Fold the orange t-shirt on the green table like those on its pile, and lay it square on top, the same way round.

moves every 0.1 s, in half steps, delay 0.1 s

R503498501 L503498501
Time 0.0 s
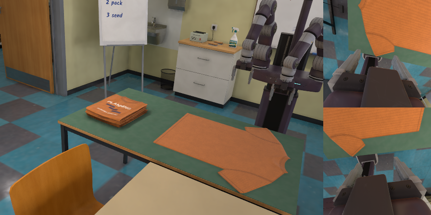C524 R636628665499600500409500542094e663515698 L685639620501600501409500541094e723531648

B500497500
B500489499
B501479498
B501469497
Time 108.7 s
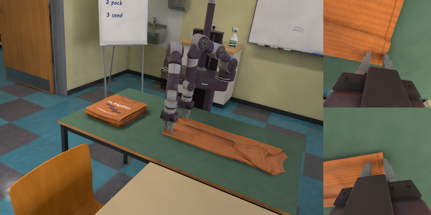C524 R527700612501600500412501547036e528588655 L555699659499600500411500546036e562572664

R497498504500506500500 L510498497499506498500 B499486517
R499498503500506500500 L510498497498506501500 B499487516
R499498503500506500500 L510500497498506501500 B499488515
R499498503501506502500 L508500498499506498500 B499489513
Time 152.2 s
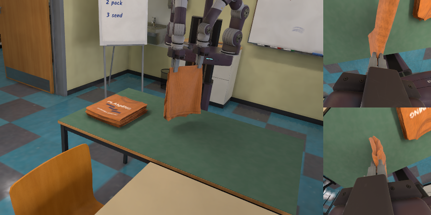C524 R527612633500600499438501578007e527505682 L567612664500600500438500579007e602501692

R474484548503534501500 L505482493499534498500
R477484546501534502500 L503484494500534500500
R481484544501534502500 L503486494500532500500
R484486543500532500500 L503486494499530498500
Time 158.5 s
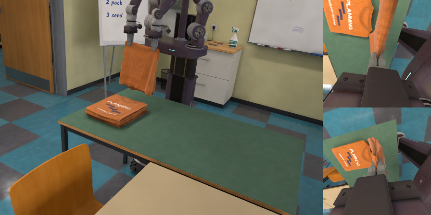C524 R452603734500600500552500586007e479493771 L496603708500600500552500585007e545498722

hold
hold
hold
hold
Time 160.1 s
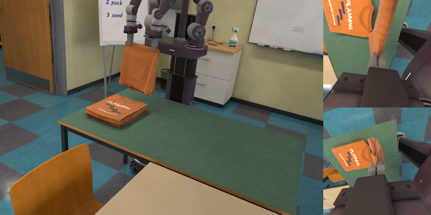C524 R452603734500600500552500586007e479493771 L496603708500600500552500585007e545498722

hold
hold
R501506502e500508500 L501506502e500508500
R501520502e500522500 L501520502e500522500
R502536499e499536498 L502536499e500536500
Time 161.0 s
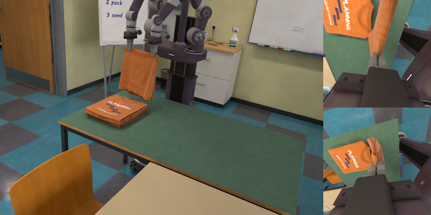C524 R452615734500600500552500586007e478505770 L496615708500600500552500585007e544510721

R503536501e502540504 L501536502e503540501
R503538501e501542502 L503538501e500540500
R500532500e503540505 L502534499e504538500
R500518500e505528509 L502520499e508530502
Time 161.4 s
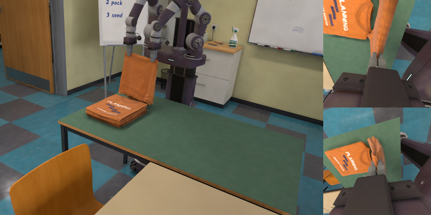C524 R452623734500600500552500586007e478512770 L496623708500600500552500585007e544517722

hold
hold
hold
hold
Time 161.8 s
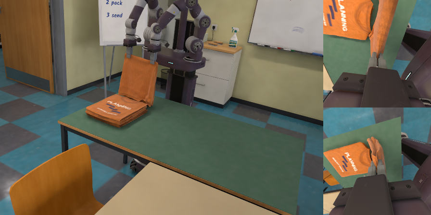C524 R452625734500600500552500586007e479516771 L496625708500600500552500585007e545520722

hold
hold
hold
hold
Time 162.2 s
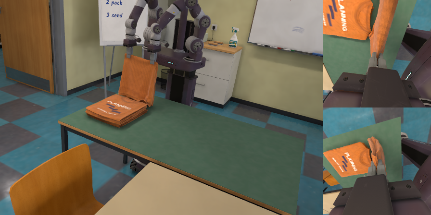C524 R452625734500600500552500586007e479516771 L496625708500600500552500585007e545520722

hold
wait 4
B508500501
B522501502
L497500495 B536503503
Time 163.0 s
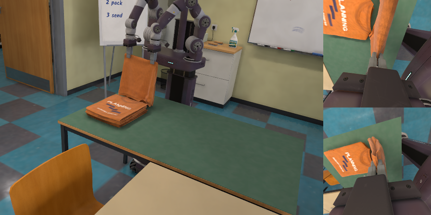C524 R451624732499600500552501586007e477516767 L495625706499600499552501586007e543520718

B547504505
B552504506
B551503505
B544503504
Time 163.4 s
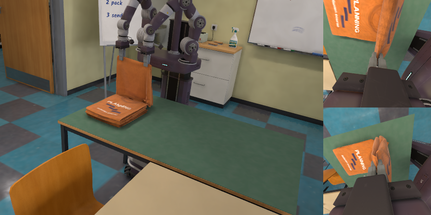C524 R440625712500600501550499586007e468516753 L484626687500600500551500586007e535521705

B531502503
B516501502
hold
hold
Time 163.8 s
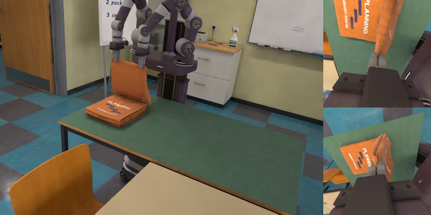C524 R434625702500600500550500587007e461515741 L479625677500600500550500587007e528520693

hold
hold
hold
R499500498
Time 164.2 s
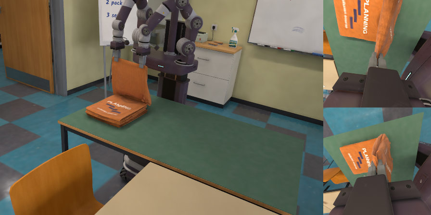C524 R434625703500600500550500587007e461516740 L479625678500600500550500587007e528520693

hold
hold
hold
hold
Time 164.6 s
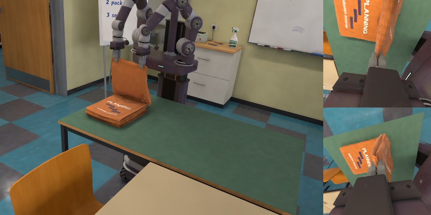C524 R435625703500600500550500587007e461516741 L479625678500600500550500587007e528520693

hold
R499504489500500500500 L497504490500498500500
R493508479500498500500 L493508479
R488510473e480502467 L489510472
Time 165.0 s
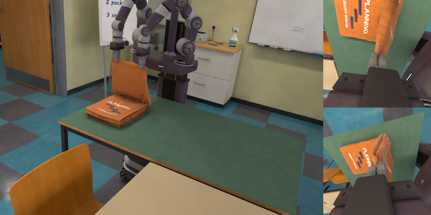C524 R434626701500600501549500587007e459516738 L479626676500600500549500587007e526521692

R486512469 L486512469
R484516466 L484516466
R481520465 L483518464
R480520463 L479520461498500501500
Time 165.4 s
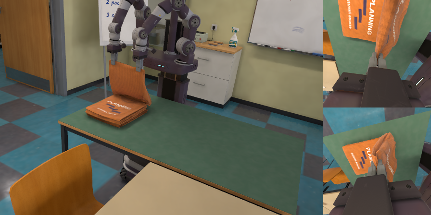C524 R430630693500600501549499587007e454519730 L475630668500600501549499587007e520523687

R479522461 L478524459
R477526458 L479526457
R476530456 L478528455
R476534456500500500500 L476534456500500500500
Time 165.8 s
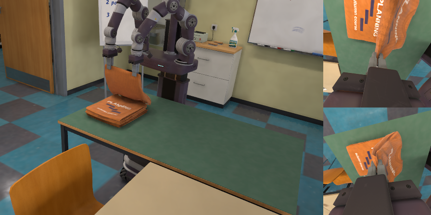C524 R425636684500600501549499587007e448525720 L469636659500600501549499587007e512529681

R476538456502500499500 L476538456502500499500
R476540456504500498500 L478540455504500498500
R479540457504500498500 L478542455504500498500
R480542459504500498500 L479544457504500498500
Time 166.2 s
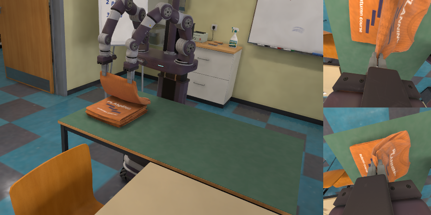C524 R419645674502600504548495587007e442534709 L464646649502600504548495587007e503538672

R479544461504502498500 L479544461504502498500
R480544463504502498500 L481544465504502498500
R481544465504500498500 L484544466504500498500
R483544468504500498500 L485544467504500498500
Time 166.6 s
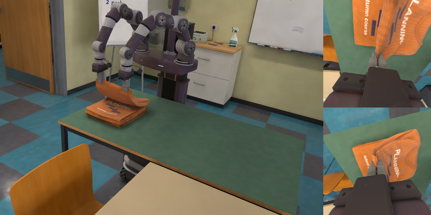C524 R414656665505600508549491587007e436546700 L459656640505600508549491587007e497549664

R485542472504500498500 L486542469504500498500
R489538474 L486538474502500499500
R489536476502500499500 L488536477502500499500
R490532481504500498500 L491532480502500499500
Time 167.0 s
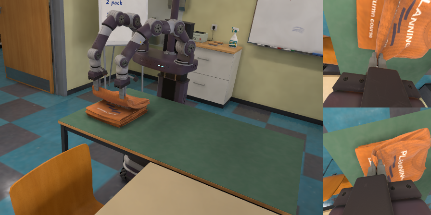C524 R411664660506599510548488587007e433555695 L456664635506599511548488587007e493557659

R491528484 L493530483502500499500
R493524488503500501500 L493526488502500499500
R495520491 L494520489
R497510495 L499510494
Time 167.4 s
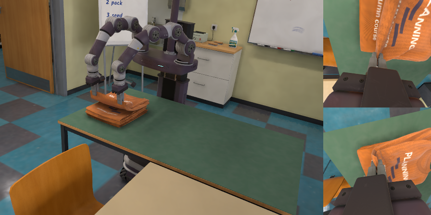C524 R409671656507599513548485587007e431565691 L454671631507599513548485587007e490567655

R500500500500502500500
hold
R503498501500500500500
hold
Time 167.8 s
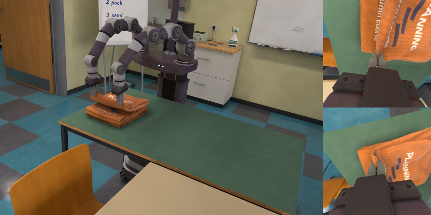C524 R409671656507599513548485586007e431566690 L454671631507599512548486587007e490567655

hold
R499504498 L499504498502502499500
R497512495 L497512495
R495518491 L495518491
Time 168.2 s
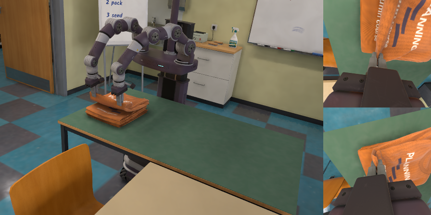C524 R409673655507599513548485586007e431566690 L453672630508599513549485586007e490568655

R494520489500500500500 L494520489501500502500
R493524488 L496524488
R492526486 L494526485
R492526486 L494526485
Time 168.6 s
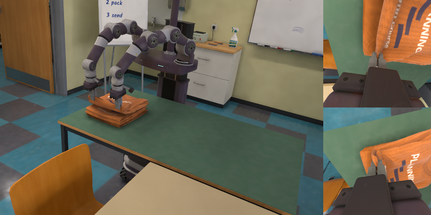C524 R407678652508599514548485586007e430573688 L452678628507599514548484586007e489574653

R492526486 L494528485
R495524487 L493524488
R495522487 L494522489e494530489
R494518489 L496518488e492520489
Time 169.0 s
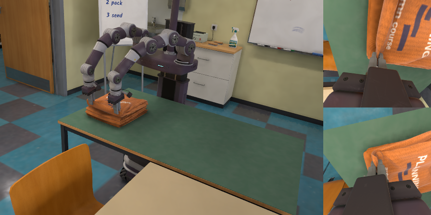C524 R405684649507599514548484586008e429583687 L450684624507599514549484586007e487584650

R496516493e497518499 L497514490e496520493
hold
R501508497
hold
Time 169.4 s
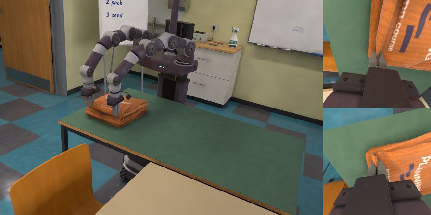C524 R405685648507599514548484586008e429586686 L449686623507599514549484586008e487586649

hold
hold
hold
L502504499
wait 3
L502502499
R500502500496500500500 L501498497496500500500
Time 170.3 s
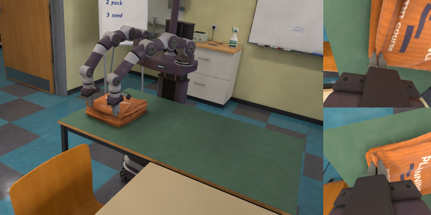C524 R405685648507599514548484586008e429586686 L449686623507599514549484586008e487586649

R499496498494500501528 L502492495494498501528
R498496496495500503500 L500492491
R496494493495500503500 L497492490495500503500
R497492490493500504500 L495492491493500504500
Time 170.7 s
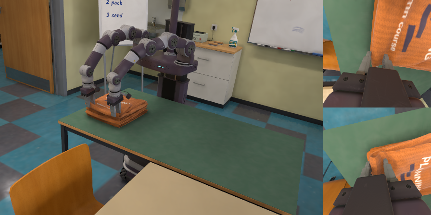C524 R404685647507599512548487587036e428584686 L449685621507599512548486587036e487585649

R496492488493500504500 L494492489493500504500
R491496484491500505500 L493494483491500505500
R489498479491500505500 L490496478491500505500
R487498475489500506500 L487498475489500506500
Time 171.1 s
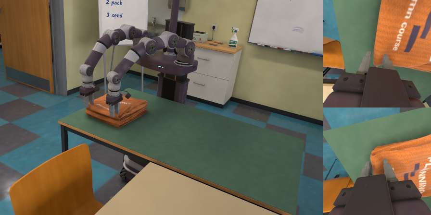C524 R402684643504600506548493587036e428583686 L447684618503600506548493587036e487583650

R488498473488500507500 L487500475488500507500
R487496475488500507500 L488496477488500507500
R488492477488500507500 L488492477489500506500
R490488481489500506500 L490488478489500506500
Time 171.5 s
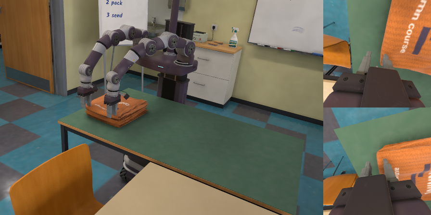C524 R398683637499600496548504587036e428584686 L443683612498600497548503587036e487584649

R493482483491500505500 L492482481489500506500
R495470487491500505500 L494470489491500505500
R497460495493500504500 L498458496495500503500
R503448505 L504446503496500502500
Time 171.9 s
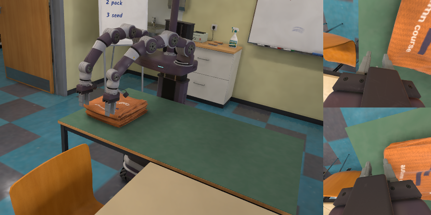C524 R397679634496599491548510587036e429581687 L442679609495600491548510587036e487581650

R506438511498500501500 L507438510
R509432518 L510434519
R514432526502500499500 L513432525
R518434529504500498500 L516436530504500498500
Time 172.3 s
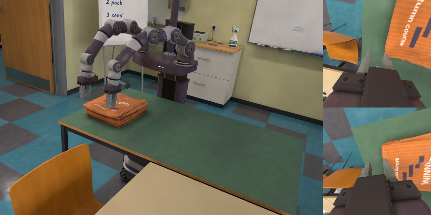C524 R398664637495599489548512587036e431564691 L443663612494599490548512587036e490565653

R520440533505500497500 L518440533505500497500
R517450532507500496500 L519450531506500494500
R514462526507500496500 L516460525
R509478516 L509478516504500498500
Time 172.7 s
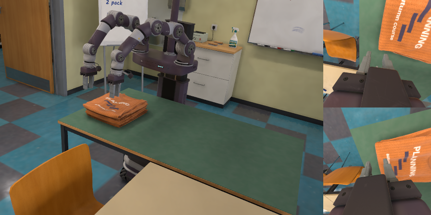C524 R401654643496600492548509587036e433555694 L446653617496600493548508587036e493556656

hold
hold
hold
R506486508501500502540 L506486508500500500540
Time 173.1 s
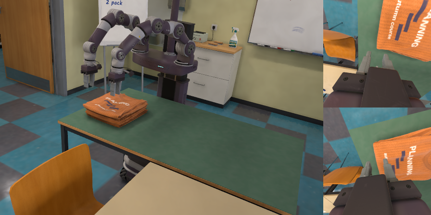C524 R402652644497600494548507587036e433553695 L447652619497600494548507587036e493554657

R513472516501500502540 L511472517500500500540
R517462523503500501540 L514464526503500501529
R518460529502502499540 L516462530
R520460533502502499540 L520460533502500499500
